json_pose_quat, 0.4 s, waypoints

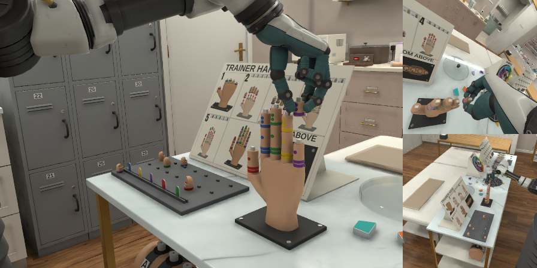R 517 -589 228, 0 -3 -100, 88 -47 1, 8, tips 15 35 124, 24 58 125, 6 58 125, -10 43 56, -22 41 51. Base. Camera 44 -962 331, 58 78 -24, 79 -61 -5
{"arm": {"position": [0.517, -0.589, 0.228], "rotation": [0.012, 0.856, 0.516, -0.007], "gripper": 0.008, "thumb": [0.015, 0.035, 0.124], "index": [0.024, 0.058, 0.125], "middle": [0.006, 0.058, 0.125], "ring": [-0.010, 0.043, 0.056], "little": [-0.022, 0.041, 0.051]}, "base": [0.000, 0.000, 0.000]}

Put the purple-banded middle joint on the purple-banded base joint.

{"arm": {"position": [0.516, -0.589, 0.210], "rotation": [0.012, 0.861, 0.508, -0.008], "gripper": 0.000, "thumb": [0.018, 0.049, 0.120], "index": [0.023, 0.050, 0.122], "middle": [0.006, 0.051, 0.122], "little": [-0.021, 0.041, 0.051]}}
